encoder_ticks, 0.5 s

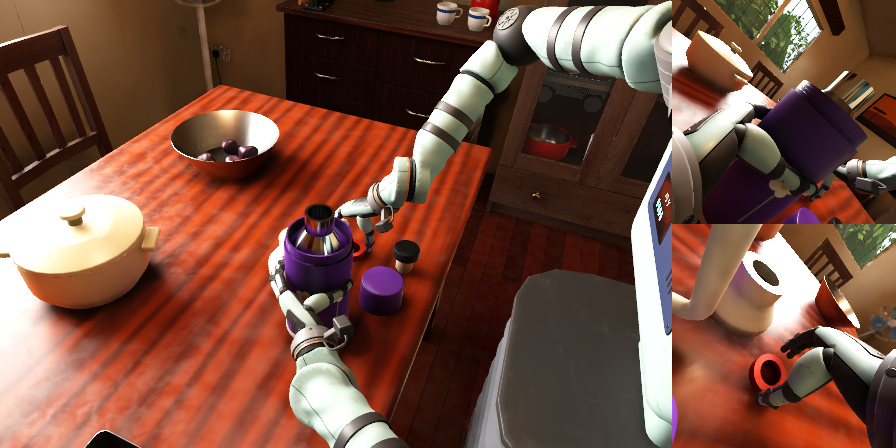R joints 63 60 -107 97 28 -52 127, 461 -306 34, 0 0 -100, 98 -20 0, 64, tips 13 1 105, 18 77 106, 4 77 106. L joints 19 3 -35 66 146 -27 -31, 447 -104 128, -3 -100 3, -100 3 0, 81, tips 13 13 102, 18 -97 98, 4 -98 100. Torso joints 329. Base. Camera 227 407 674, 28 -73 -63, -92 -38 4
2760,2729,833,3149,2371,1453,3496,64,13,1,105,18,77,106,4,77,106,2263,2082,1648,2799,3708,1740,1692,81,13,13,102,18,-97,98,4,-98,100,329,0,0,2048

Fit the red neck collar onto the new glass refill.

2740,2697,824,3105,2337,1466,3522,49,13,10,105,17,70,106,4,69,106,2263,2081,1648,2797,3708,1740,1692,81,12,-22,105,17,-81,103,5,-81,103,329,0,0,2048
